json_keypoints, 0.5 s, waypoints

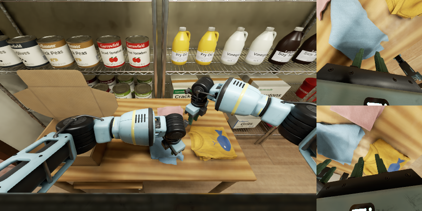R 512 -180 939, -2 0 -100, 63 -78 -1, 33. L 384 -59 883, 11 -1 -99, -84 -54 -8, 33. Base. Head 0 44. Camera 105 0 1439, 72 0 -69, 0 -100 0
{"right": {"points": [514.1, -180.1, 1058.8, 495.1, -159.6, 939.1, 528.6, -201.0, 938.5]}, "left": {"points": [371.1, -57.9, 1002.4, 361.6, -73.1, 880.9, 406.0, -44.8, 885.4]}, "base": [0.0, 0.0, 0.000], "head": [0.001, 0.768]}

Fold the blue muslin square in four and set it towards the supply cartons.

{"right": {"points": [477.0, -264.1, 1064.6, 453.9, -253.0, 944.4, 502.1, -275.8, 944.9]}, "left": {"points": [382.0, -109.2, 970.7, 357.0, -109.0, 850.4, 409.8, -109.2, 851.0]}, "head": [0.001, 0.767]}
